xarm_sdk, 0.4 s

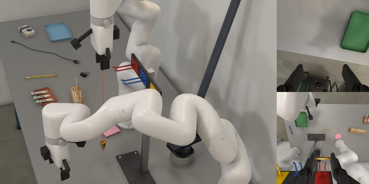R 307 -135 528, 0 0 -100, -19 -98 0, 38. L 528 -74 166, 0 0 -100, 0 100 0, 89. Camera 946 985 1352, -46 -65 -60, -83 56 4
right.set_servo_cartesian([307.5, -135.0, 528.3, 180.0, 0.0, -10.7])
right.set_gripper_position(368)
left.set_servo_cartesian([528.3, -74.2, 166.5, -180.0, 0.0, -180.0])
left.set_gripper_position(850)

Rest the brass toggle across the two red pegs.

right.set_servo_cartesian([279.0, -128.8, 518.9, 180.0, 0.1, -10.7])
right.set_gripper_position(282)
left.set_servo_cartesian([528.4, -74.3, 166.6, -180.0, 0.0, -179.9])
